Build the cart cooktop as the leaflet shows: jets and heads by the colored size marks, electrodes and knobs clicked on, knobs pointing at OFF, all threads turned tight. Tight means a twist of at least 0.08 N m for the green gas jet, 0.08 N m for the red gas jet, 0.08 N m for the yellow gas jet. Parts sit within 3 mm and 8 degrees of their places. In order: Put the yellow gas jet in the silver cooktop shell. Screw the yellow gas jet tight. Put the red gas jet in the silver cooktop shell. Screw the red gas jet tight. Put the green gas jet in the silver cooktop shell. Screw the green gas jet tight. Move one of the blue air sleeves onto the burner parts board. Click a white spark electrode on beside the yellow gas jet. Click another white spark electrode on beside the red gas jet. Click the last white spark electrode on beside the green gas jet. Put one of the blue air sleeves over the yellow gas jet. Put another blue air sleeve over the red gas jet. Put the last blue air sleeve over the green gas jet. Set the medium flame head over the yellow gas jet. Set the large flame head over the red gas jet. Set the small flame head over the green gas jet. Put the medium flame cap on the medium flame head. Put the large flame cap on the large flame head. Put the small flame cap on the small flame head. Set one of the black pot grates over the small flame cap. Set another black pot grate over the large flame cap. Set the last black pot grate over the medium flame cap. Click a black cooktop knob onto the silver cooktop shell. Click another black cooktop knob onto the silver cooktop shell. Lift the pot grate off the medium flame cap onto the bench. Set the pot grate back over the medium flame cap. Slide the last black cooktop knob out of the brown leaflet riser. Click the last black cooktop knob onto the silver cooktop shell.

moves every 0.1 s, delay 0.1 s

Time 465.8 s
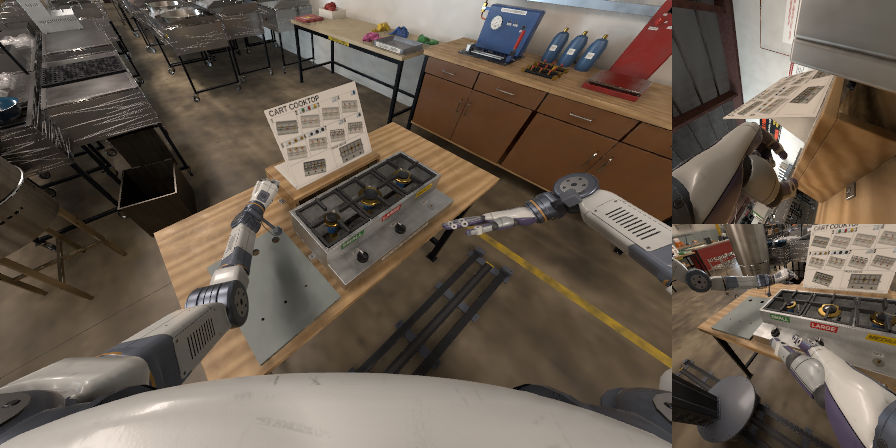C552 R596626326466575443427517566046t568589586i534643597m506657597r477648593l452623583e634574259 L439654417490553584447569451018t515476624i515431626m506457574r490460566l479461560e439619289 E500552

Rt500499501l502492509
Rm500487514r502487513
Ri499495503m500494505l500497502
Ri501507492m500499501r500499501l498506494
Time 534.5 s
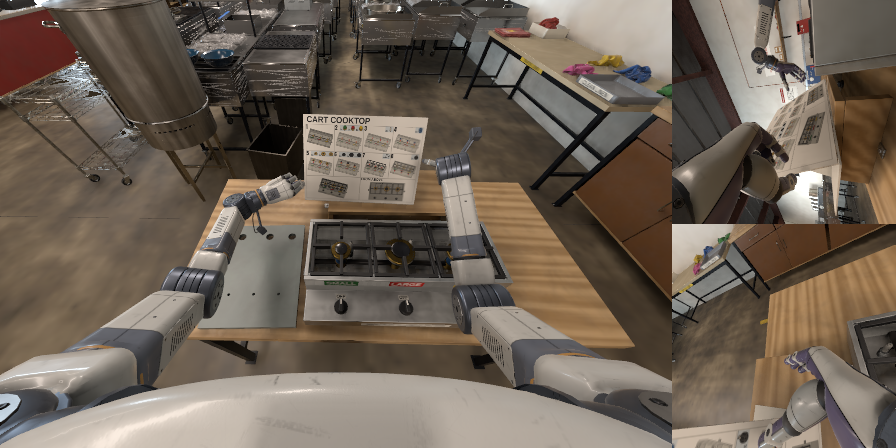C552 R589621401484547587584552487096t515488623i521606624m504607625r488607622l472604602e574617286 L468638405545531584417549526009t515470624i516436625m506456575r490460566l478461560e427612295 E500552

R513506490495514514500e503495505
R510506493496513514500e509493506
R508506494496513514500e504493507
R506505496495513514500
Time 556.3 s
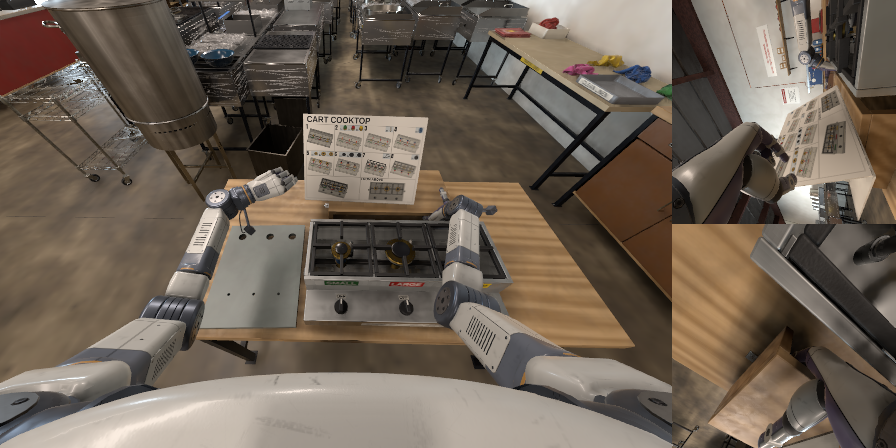C552 R602662401503524597499597476096t515487623i521606624m504607625r488607622l472604602e567619287 L464625395544531584417549526009t515470624i516436625m506456575r490460566l478461560e417620281 E500552

R501500495486500500500 L497490492
R500499496486500500500
R500500497486500501500
R499500498486500501500
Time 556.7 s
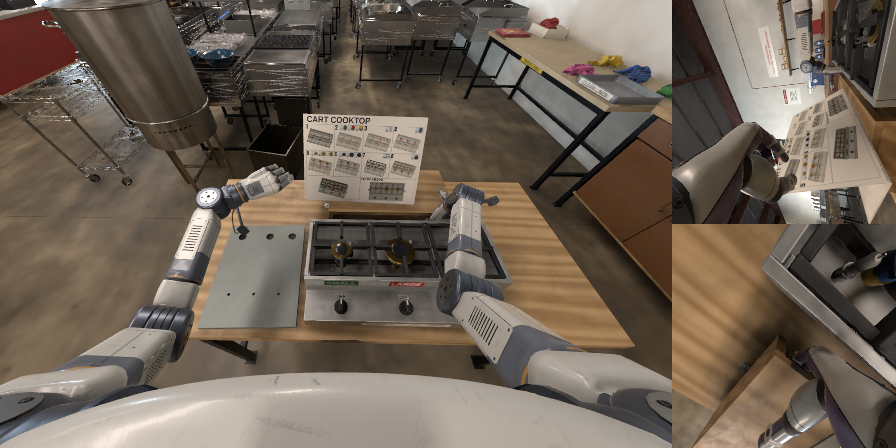C552 R602663398503545589499589455096t515487623i521606624m504607625r488607622l472604602e568614292 L462618390544531584417549526009t515470624i516436625m506456575r490460566l478461560e413620278 E500552

R501498499486500500500
R500498499486500500500
R500496499486500500500
R500495498486500500500
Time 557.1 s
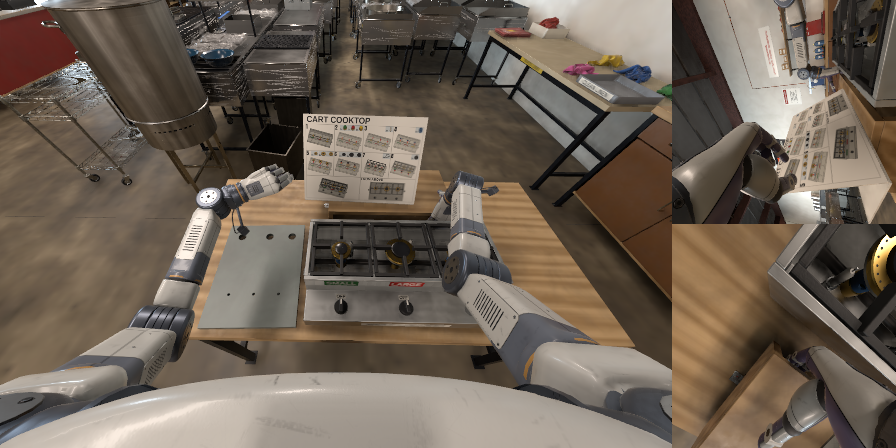C552 R602663397503562578498578438096t515487623i521606624m504607625r488607622l472604602e571606299 L462618390545531584417549526009t515470624i516436625m506456575r490460566l478461560e414620278 E500552

R500492496487500500500
R500489494490500500500
R500486494
R500485494
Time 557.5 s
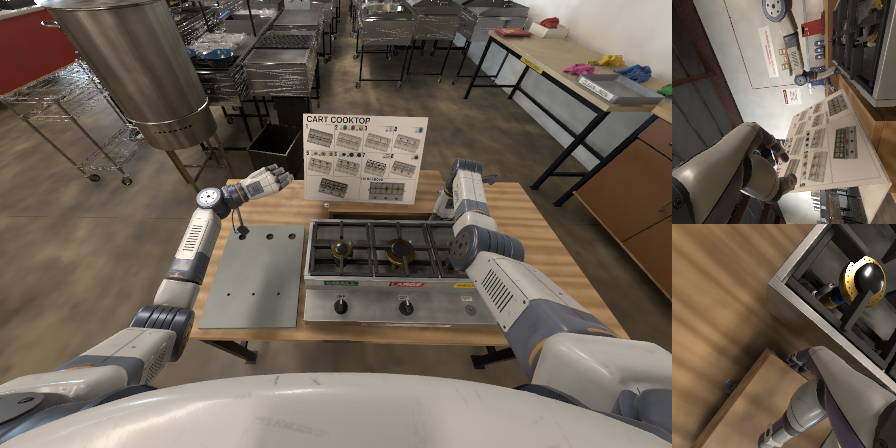C552 R602661395502574567498567426096t515487623i521606624m504607625r488607622l472604602e573596306 L462618390545531584417549526009t515470624i516436625m506456575r490460566l478461560e414620278 E500552

R499485495501500500500
R499485496502500500500
R500486497503500500500
R500485497505500500500
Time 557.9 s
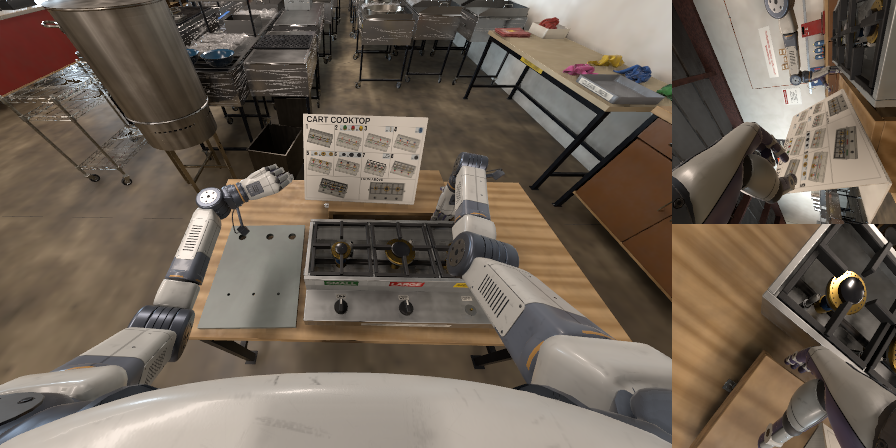C552 R602654392502575566498566425096t515487623i521606624m504607625r488607622l472604602e572600304 L462618390545531584417549526009t515470624i516436625m506456575r490460566l478461560e414620278 E500552

R500485497505500500500
R500485497506500500500
R500484498506500500500
R500485498505500500500
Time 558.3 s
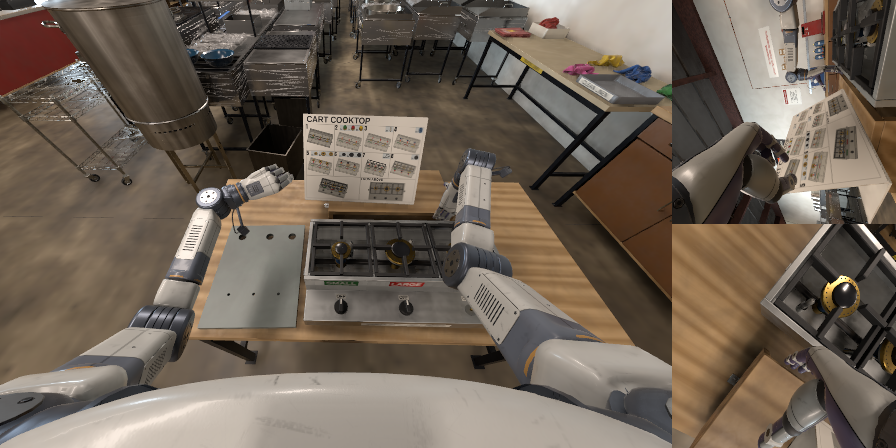C552 R602647391503570572498572430096t515487623i521606624m504607625r488607622l472604602e570605300 L462618390545531584417549526009t515470624i516436625m506456575r490460566l478461560e414620278 E500552

R500484499504500500500e502505495
R500485499503500500500
R500485500503500500500
R500484500
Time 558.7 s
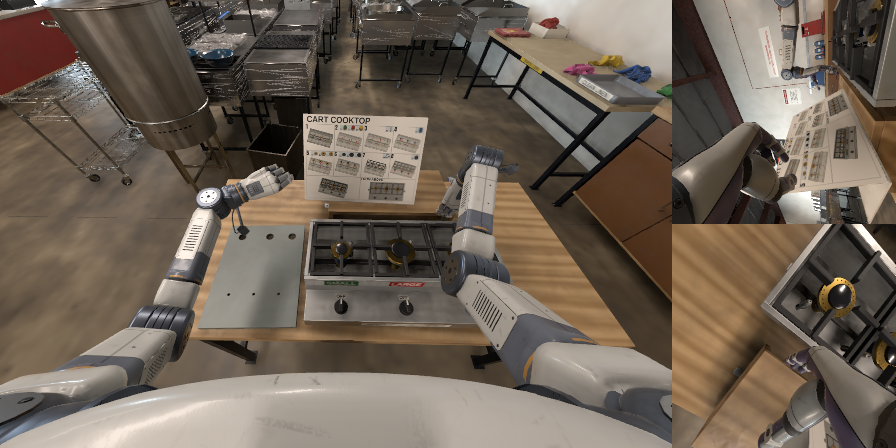C552 R602641391503565576498576435096t515487623i521606624m504607625r488607622l472604602e570608298 L462618390545531584417549526009t515470624i516436625m506456575r490460566l478461560e414620278 E500552

R500484500502500500500
R500484500503500500500
R500485499503500500500
R500484497504500500500
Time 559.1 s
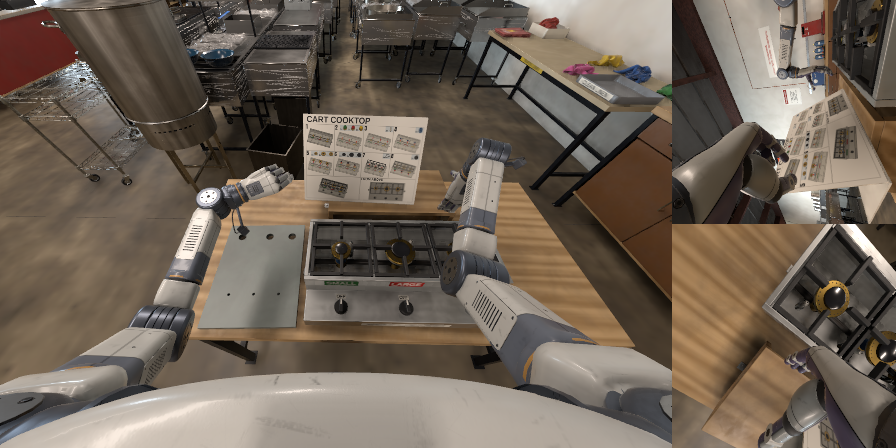C552 R602635391503563577498578437096t515487623i521606624m504607625r488607622l472604602e570607298 L462618390545531584417549526009t515470624i516436625m506456575r490460566l478461560e414620278 E500552

R500479493506500500500
R500476488508500500500
R500476487509500500500
R499481489508500500500
